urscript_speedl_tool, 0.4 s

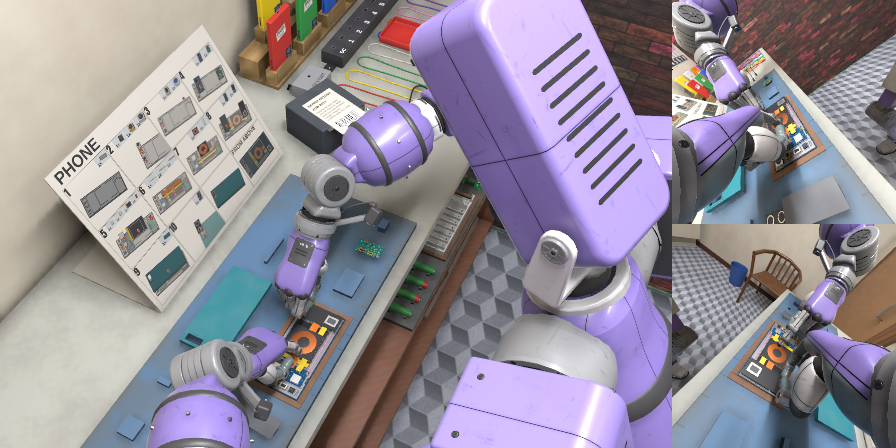R -49 1019 651, 0 100 0, -47 0 -89, 0, tips 17 40 106, 20 51 108, 7 43 69, -10 41 61. L -103 1028 519, 0 100 1, -47 1 -89, 0, tips 33 -78 94, 29 -110 122, 5 -40 64, -10 -38 59. Base. Camera 1057, 0 78 63, 100 0 0

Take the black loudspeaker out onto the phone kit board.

speedl(in_tool([-0.002, 0.000, 0.005, -0.03, 0.00, -0.01]), a=5) # right
rq_move(200) # right
set_thumb([-0.003, -0.052, 0.003]) # right
set_index([-0.006, 0.063, 0.003]) # right
set_middle([0.000, 0.001, 0.015]) # right
set_ring([0.000, -0.003, 0.014]) # right
speedl(in_tool([0.000, 0.000, 0.000, 0.00, 0.00, 0.00]), a=5) # left
rq_move(255) # left
set_thumb([0.000, 0.000, 0.000]) # left
set_index([0.001, -0.004, -0.003]) # left
set_middle([0.000, 0.000, 0.000]) # left
set_ring([0.000, 0.000, 0.000]) # left
set_base([0.000, 0.000, 0.000])
